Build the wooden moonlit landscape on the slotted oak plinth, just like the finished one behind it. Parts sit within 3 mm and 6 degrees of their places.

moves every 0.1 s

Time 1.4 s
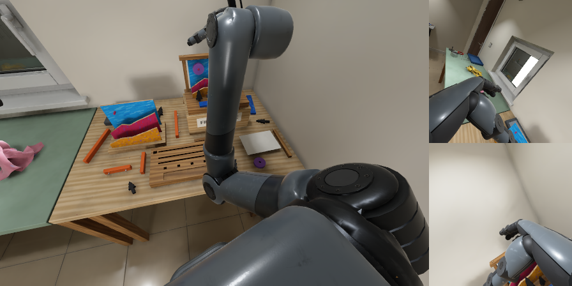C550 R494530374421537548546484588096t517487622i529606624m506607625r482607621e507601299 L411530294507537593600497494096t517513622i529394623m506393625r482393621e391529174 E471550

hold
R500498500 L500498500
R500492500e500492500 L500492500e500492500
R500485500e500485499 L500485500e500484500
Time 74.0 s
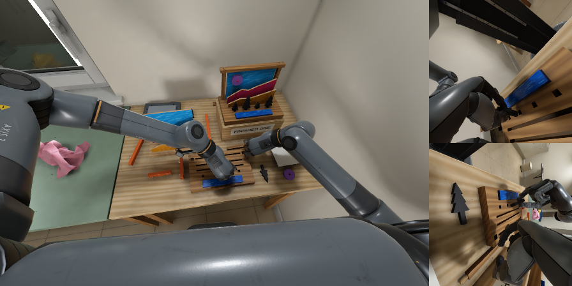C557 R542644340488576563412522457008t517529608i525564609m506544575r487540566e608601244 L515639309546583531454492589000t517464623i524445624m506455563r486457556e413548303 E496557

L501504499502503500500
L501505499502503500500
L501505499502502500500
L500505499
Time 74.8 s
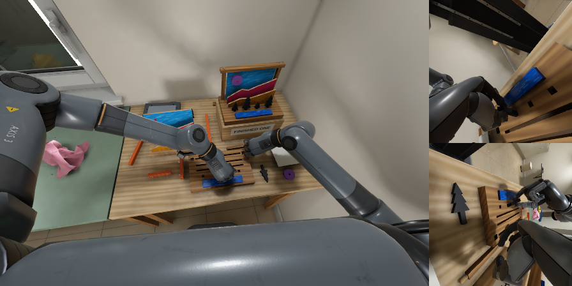C557 R542644340488576563412522457008t517529608i525564609m506544575r487540566e608601244 L515642309547582532458489590000t517464623i524445624m506455563r486457556e414550303 E496557

L500501499496500499500
L500500502493500499500t504480492
L500500503491500499500
L499500503491500499500
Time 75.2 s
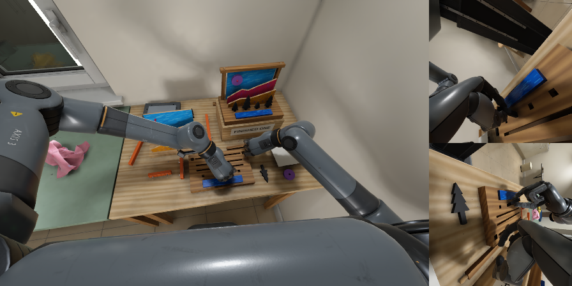C557 R542644340488576563412522457008t517529608i525564609m506544575r487540566e608601244 L516643309549584523458499591000t516464623i524445624m506455563r486457556e414554303 E496557

L499500504491500499500
L500501504492500499500
L500501504492500499500
L499502504492500499500
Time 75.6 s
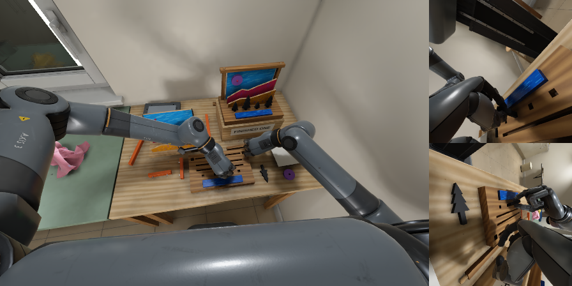C557 R542644340488576563412522457008t517529608i525564609m506544575r487540566e608601244 L515643310550586512458511590000t515463622i524445624m506455563r486457556e414557303 E496557

L499503504493500499500
L499503504494500499500
L500500500502500500500
hold
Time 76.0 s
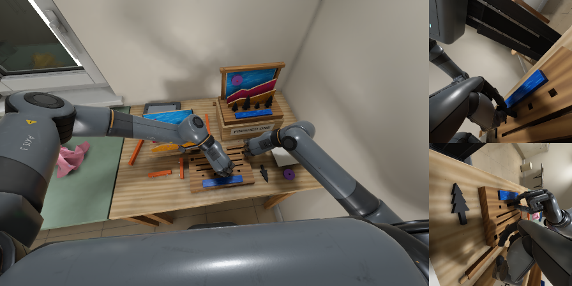C557 R542644340488576564412522457008t517529608i525564609m506544575r487540566e608601245 L515643311551586506458519589000t515462622i524444625m506455563r486457556e415559303 E496557

Lt507482493
hold
hold
hold
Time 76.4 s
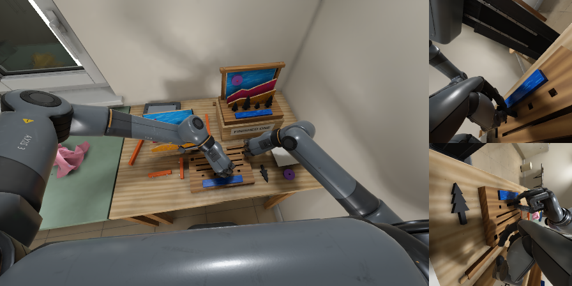C557 R542644340488576563412522457008t517529608i525564609m506544575r487540566e608601244 L515642311551586509458515590000t516463622i524445625m506455563r486457556e415559303 E496557

L500500500
L500498500
L500496500
L500495500
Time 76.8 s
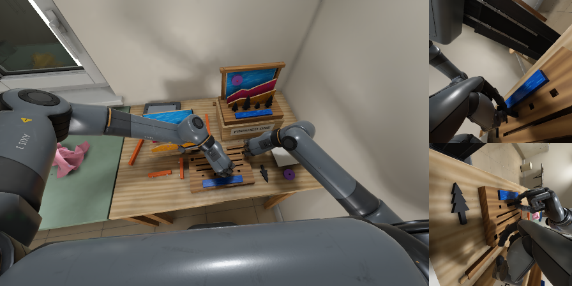C557 R542644340488576563412522457008t517529608i525564609m506544575r487540566e608601244 L515642311551586509458515590000t516463622i524445625m506455563r486457556e414558302 E496557

L500495500
L500495500
L500496500
hold
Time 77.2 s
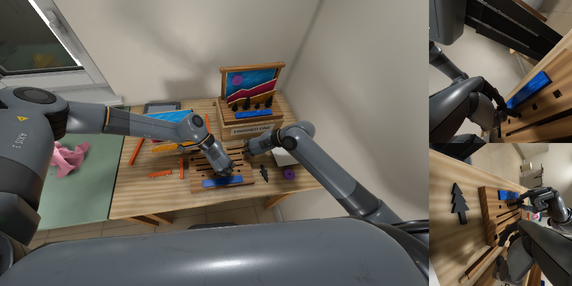C557 R542644340488576563412522457008t517529608i525564609m506544575r487540566e608601244 L515640311551586509458515590000t516463622i524445625m506455563r486457556e414557303 E496557

hold
L500500498503500501500
L501499497506499501500
L501498496509499501500
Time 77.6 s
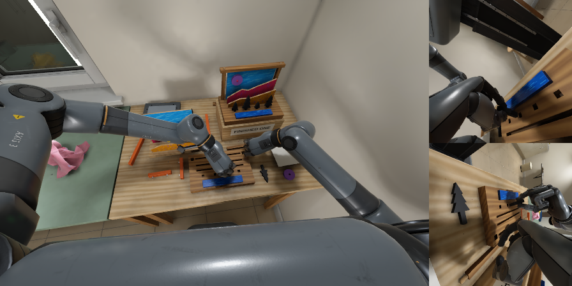C557 R542644340488576563412522457008t517529608i525564609m506544575r487540566e608601244 L515639310550585515457509590000t516463622i524445625m506455563r486457556e413555302 E496557

L501499496511499502500
L500499497509499502500
L500499498506500501500
L500500499503500500500
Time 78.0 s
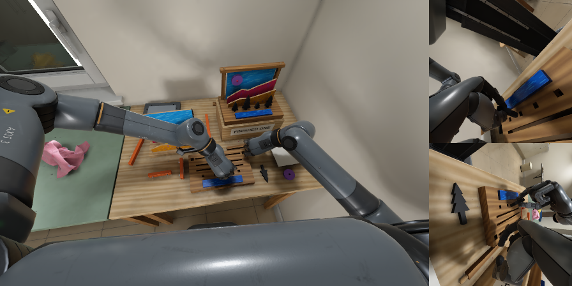C557 R542644340488576563412522457008t517529608i525564609m506544575r487540566e608601244 L516639309548584525457498590000t516463622i524445625m506455563r486457556e413551303 E496557

L500500499501500500500
L500500500
hold
hold
L500502500
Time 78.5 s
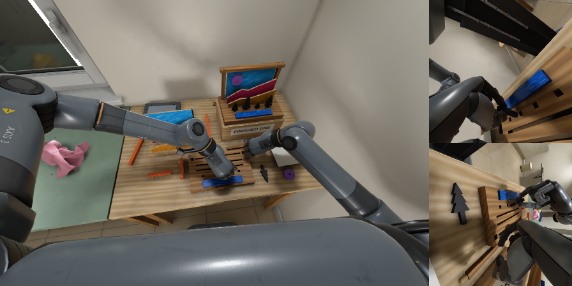C557 R542644340488576563412522457008t517529608i525564609m506544575r487540566e608601244 L516639309548584526457497590000t516463622i524445625m506455563r486457556e413551303 E496557

L500505500500499500500
L499506499
L499506499i498522489
L500505500
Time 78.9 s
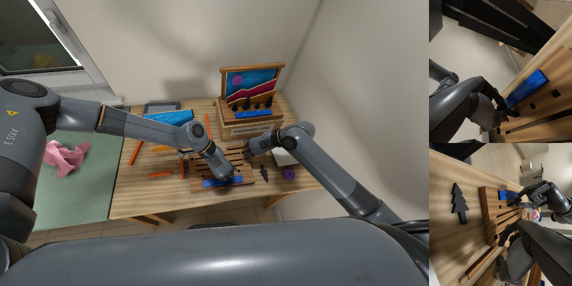C557 R542644340488576563412522457008t517529608i525564609m506544575r487540566e608601244 L515642309548584526456497590000t516463622i524445625m506455563r486457556e413553303 E496557

hold
L500501500
L500501499
L500501498498499500500
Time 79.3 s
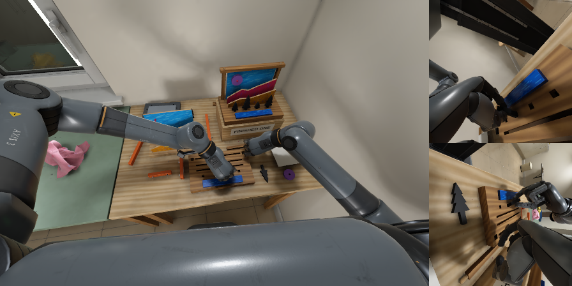C557 R542644340488576563412522457008t517529608i525564609m506544575r487540566e608601244 L516642309548584526456497590000t516463622i524445625m506455563r486457556e413553303 E496557

L500501499495499500500
L500500502492500499500
L499500503491501499500
L499500503491500499500
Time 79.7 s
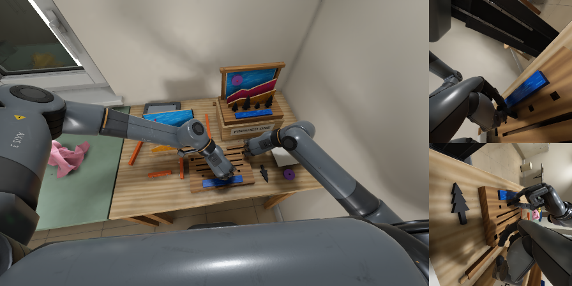C557 R542644340488576563412522457008t517529608i525564609m506544575r487540566e608601244 L515643309548586519455505589000t516463622i524445625m506455563r486457556e413556302 E496557

L500501503491500498500
L500501503492500498500
L500501504492500499500
L500502504492500499500
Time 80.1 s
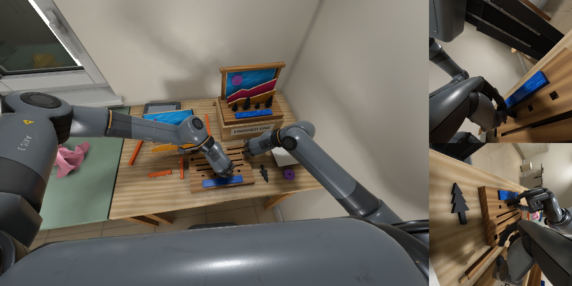C557 R542644340488576563412522457008t517529608i525564609m506544575r487540566e608601244 L515643311550586506456519588000t516463622i524445625m506455563r486457556e415560302 E496557

L500502504493500499500
L499502503494500499500
L499503503495500499500
L500504503495500499500
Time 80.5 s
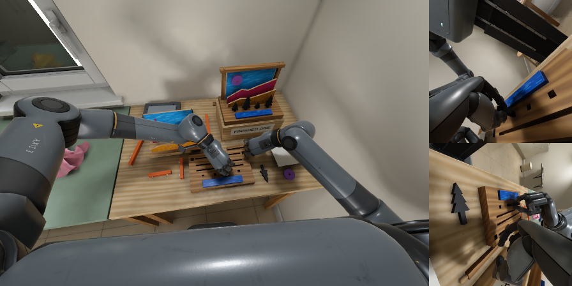C557 R542644340488576563412522457008t517529608i525564609m506544575r487540566e608601244 L515643312551586499456528586000t516463622i524445625m506455563r486457556e416563302 E496557

L500504502
L500503501
L500503500
L500503500
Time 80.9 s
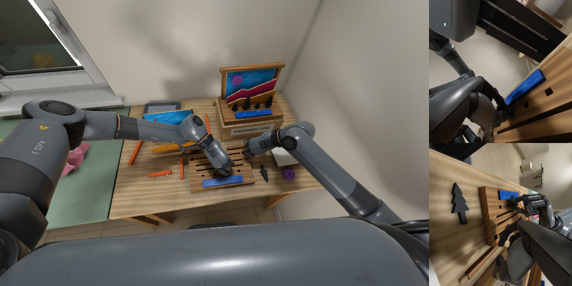C557 R542644340488576563412522457008t517529608i525564609m506544575r487540566e608601244 L515645312552585496456531585000t516463622i524445625m506455563r486457556e417565302 E496557

L500502500
L500501500
hold
hold
Lt505486495i498517492
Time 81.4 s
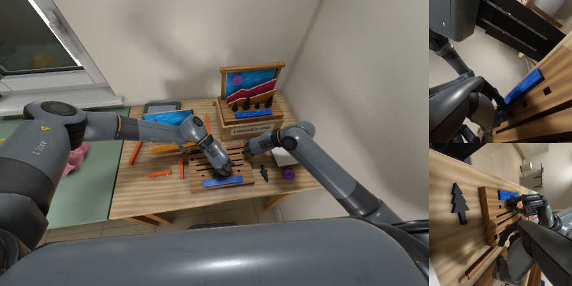C557 R542644340488576563412522457008t517529608i525564609m506544575r487540566e608601244 L515646312552585496456531585000t516463622i524445625m506455563r486457556e417565302 E496557

Lt502495499i500506498
Lt500501500i500499500
Lt500501500
Lt500501500i500498500
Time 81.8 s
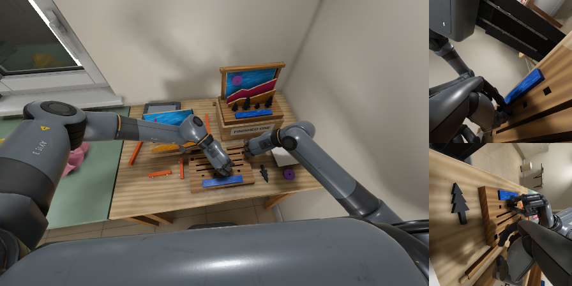C557 R542644340488576563412522457008t517529608i525564609m506544575r487540566e608601244 L515646312552585496456531585000t516465623i524443625m506455563r486457556e417565302 E496557

Lt500502500i500498500
Lt501506500i501494500m500501502r500501502
Lt501507501i501493500m500501506r500501505
Lt501504501i501495500m500502507r500501505
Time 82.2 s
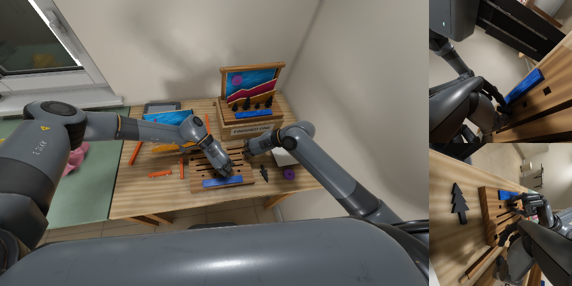C557 R542644340488576563412522457008t517529608i525564609m506544575r487540566e608601244 L515646312552585496456531585008t516471623i525436625m506456567r487458559e417565302 E496557

Lm500501507r500501505
R500498500 L499499500m500500506r500501505
R500491499 L495491499r500501505
R500482497 L491483498500499500500t500501500
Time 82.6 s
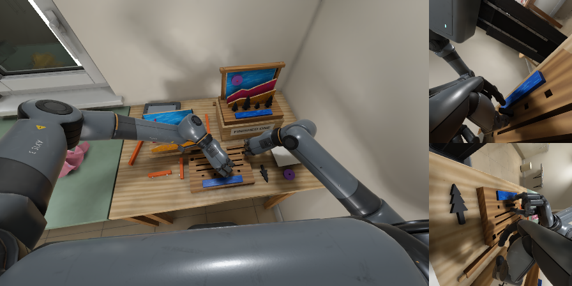C557 R542641340488576563412522457008t517529608i525564609m506544575r487540566e608601244 L514643312552585496456531584009t517471624i525435625m506456574r487459565e416564302 E496557

R501476491 L489477497499495500500m500500501
R501477486 L490474496498491500500
R501491488 L494476495498487500500
R500505494 L498481493498484499500
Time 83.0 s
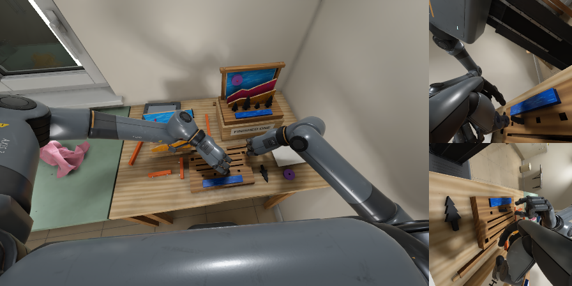C557 R542635336488576564412522457008t517529608i525564609m506544575r487540566e611598242 L510633311552585502443532576010t517472624i525435625m506456574r487459566e407558298 E496557

R500508499 L500487493497483499500
L502490494497482499500
L503493494497482499500
L502496493498483499500
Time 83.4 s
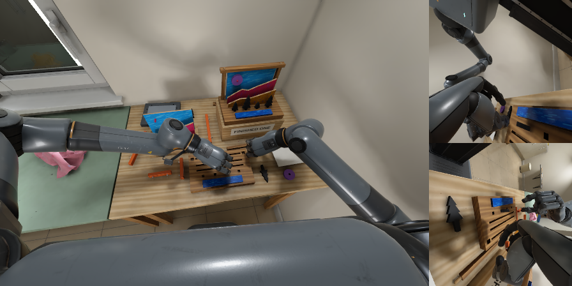C557 R542636335488576563412522457008t517529608i525564609m506544575r487540566e611598241 L511629308551585512426536556010t517472624i525435625m506456574r487459566e398557291 E496557

L502500494498485499500
L502504496498487499500
L502507498499491499500
L501508499499494500500
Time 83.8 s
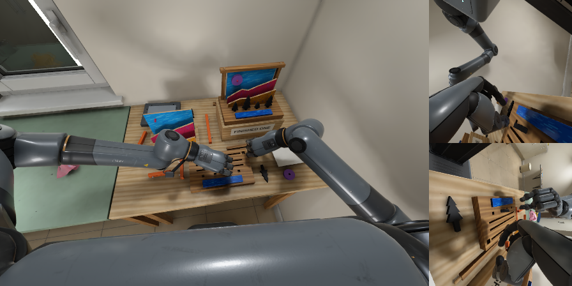C557 R542636335488576563412522457008t517529608i525564609m506544575r487540566e611598241 L512631307549585519418538542010t517472624i525435625m506456574r487459566e394562286 E496557

L500505499500497500500
hold
hold
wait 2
L499497502500499500500
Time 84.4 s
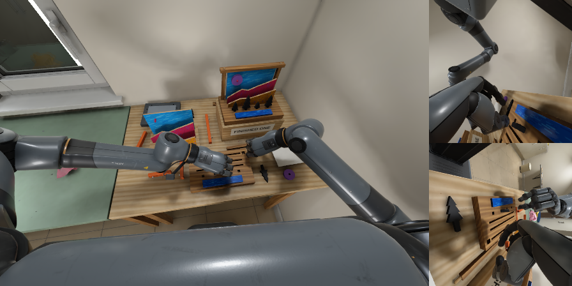C557 R542636335488576563412522457008t517529608i525564609m506544575r487540566e611598241 L512632307549585520417538541010t517472624i525435625m506456574r487459566e393563285 E496557

L495490508500497499500
L488481516500494499500e488496487
L480473523500490500500e483494480
L471468528501487500500e478489473
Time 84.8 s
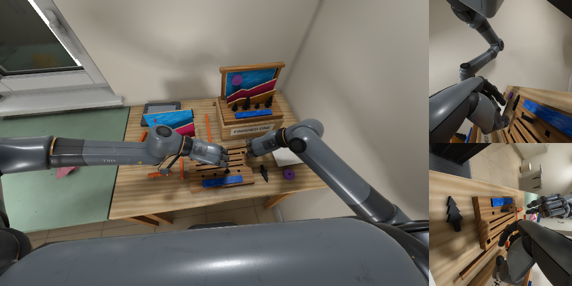C557 R542636335488576563412522457008t517529608i525564609m506544575r487540566e610598241 L508626312548585523415539535010t517472624i525435625m506456574r487459566e388561280 E496557

L463465528502486502500e477487468
L456465528503485504500e477483464
L451468525504484507500e480479463
L450471521504483509500e484477464
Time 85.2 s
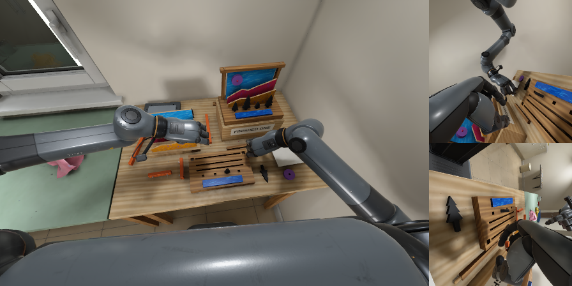C557 R542636335488576563412522457008t517529608i525564609m506544575r487540566e611598241 L490611324538585536407534516010t517472624i525435625m506456574r487459566e379553265 E496557

L453475517504484509500e488476467
L458479513503486509500e492477472
L466483509503488508500e495480477
L475488506502491507500e498484485
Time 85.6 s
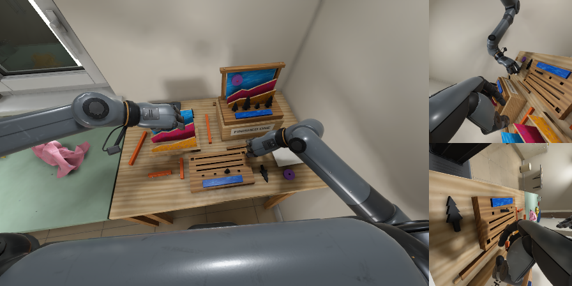C557 R542636335488576563412522457008t517529608i525564609m506544575r487540566e611598241 L470600332516586548402520496010t517472624i525435625m506456574r487459566e375543252 E496557

L485494503501495504500e499490491
L495498502e500498497
hold
hold
